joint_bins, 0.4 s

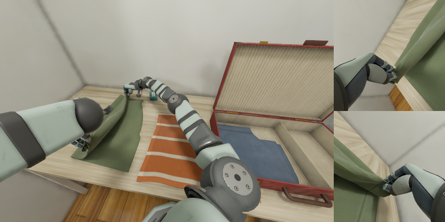R joints 96 29 55 28 -3 -36 -68, 772 -292 70, 41 25 -88, 77 43 48, 1, tips 12 29 104, 18 43 106, 2 42 105, -11 40 103. L joints 150 -9 56 96 67 -25 31, 481 7 152, 1 1 -100, -88 -47 -1, 0, tips 15 -29 105, 18 -41 105, 4 -40 105, -10 -38 103. Torso joints 553. Base. Head -43 43. Camera 116 -58 512, 53 -50 -69, -68 -73 0

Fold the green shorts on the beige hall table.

128 129 129 130 127 128 128 0 128 128 128 128 128 128 128 128 128 128 128 128 127 127 129 130 128 129 132 0 128 128 128 128 128 128 128 128 128 128 128 128 128 128 128 128 128 128
